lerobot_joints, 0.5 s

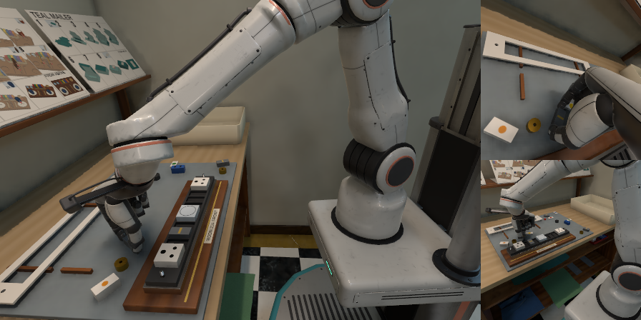R joints -19 14 109 -60 54 75, 637 86 32, 0 0 -100, 75 -66 0, 21, tips 21 36 176, 22 96 178, 9 61 101, -14 57 90, -30 56 81. Torso joints 362. Base. Camera 371 519 429, 1 -90 -45, -100 2 -6
{"j1.pos": -18.8, "j2.pos": 14.2, "j3.pos": 109.1, "j4.pos": -60.4, "j5.pos": 54.5, "j6.pos": 75.5, "grip.pos": 16, "thumb_x.pos": 21.4, "thumb_y.pos": 36.4, "thumb_z.pos": 176.3, "index_x.pos": 22.2, "index_y.pos": 96.2, "index_z.pos": 177.8, "middle_x.pos": 8.8, "middle_y.pos": 61.4, "middle_z.pos": 101.1, "ring_x.pos": -13.8, "ring_y.pos": 57.0, "ring_z.pos": 90.2, "little_x.pos": -29.9, "little_y.pos": 56.1, "little_z.pos": 80.9, "t1.pos": 362.3, "forward.pos": 0.0, "left.pos": 0.0, "turn_left.pos": 0.0}

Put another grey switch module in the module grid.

{"j1.pos": -18.9, "j2.pos": 13.6, "j3.pos": 108.6, "j4.pos": -60.0, "j5.pos": 55.4, "j6.pos": 74.2, "grip.pos": 5, "thumb_x.pos": 23.4, "thumb_y.pos": 54.4, "thumb_z.pos": 172.3, "index_x.pos": 24.2, "index_y.pos": 78.2, "index_z.pos": 173.8, "middle_x.pos": 8.9, "middle_y.pos": 61.6, "middle_z.pos": 92.4, "ring_x.pos": -13.7, "ring_y.pos": 58.1, "ring_z.pos": 82.5, "little_x.pos": -29.6, "little_y.pos": 57.1, "little_z.pos": 74.7, "t1.pos": 362.4, "forward.pos": 0.0, "left.pos": 0.0, "turn_left.pos": 0.0}
